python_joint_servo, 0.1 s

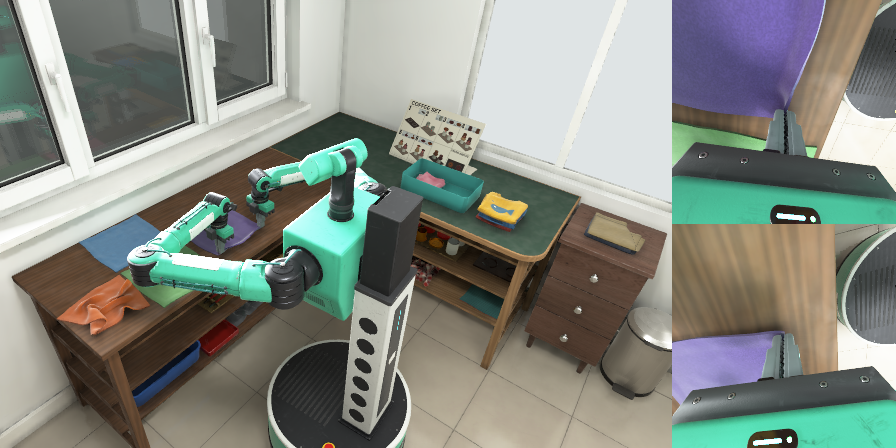R joints 76 43 -79 115 -101 96 -15, 522 -172 793, 4 -1 -100, -99 9 -4, 2. L joints 88 25 -92 105 85 -87 -15, 538 43 793, 4 0 -100, -100 8 -4, 2. Torso joints 478. Base. Camera -528 1008 1963, 41 -69 -60, -84 -54 5
right.servo_j([1.327, 0.752, -1.370, 2.006, -1.764, 1.669, -0.254])
right.gripper.move(0.002)
left.servo_j([1.529, 0.443, -1.612, 1.830, 1.478, -1.514, -0.258])
left.gripper.move(0.002)
torso.move(0.478)
base.move(0.000, 0.000, 0.000)

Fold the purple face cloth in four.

right.servo_j([1.315, 0.773, -1.370, 2.078, -1.763, 1.675, -0.203])
right.gripper.move(0.000)
left.servo_j([1.523, 0.453, -1.611, 1.899, 1.473, -1.521, -0.199])
